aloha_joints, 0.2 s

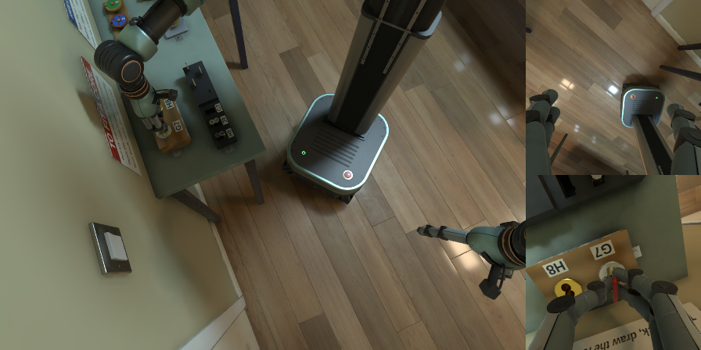R joints 15 26 71 28 -84 -44, 502 -427 100, 7 3 -100, 81 59 8, 0, tips 0 -6 145, 12 7 146, -12 6 146. L joints 13 18 101 19 -114 94, 471 326 221, 0 0 -100, 0 -100 0, 126, tips 0 75 145, 12 -74 147, -12 -74 147. Torso joints 945. Base. Camera 668 32 863, -21 -18 -96, -49 87 -5
[0.228, 0.314, 1.770, 0.336, -1.987, 1.638, 1.00, 0.000, 0.075, 0.145, 0.012, -0.074, 0.147, -0.012, -0.074, 0.147, 0.257, 0.454, 1.245, 0.483, -1.464, -0.772, 0.00, 0.000, -0.006, 0.145, 0.012, 0.007, 0.146, -0.012, 0.006, 0.146, 0.945, 0.000, 0.000, 0.000]

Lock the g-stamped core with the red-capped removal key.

[0.229, 0.313, 1.769, 0.335, -1.987, 1.637, 1.00, 0.000, 0.075, 0.145, 0.012, -0.074, 0.147, -0.012, -0.074, 0.147, 0.270, 0.442, 1.184, 0.475, -1.423, -0.805, 0.00, 0.000, 0.021, 0.127, 0.012, -0.017, 0.132, -0.012, -0.019, 0.131, 0.945, 0.000, 0.000, 0.000]
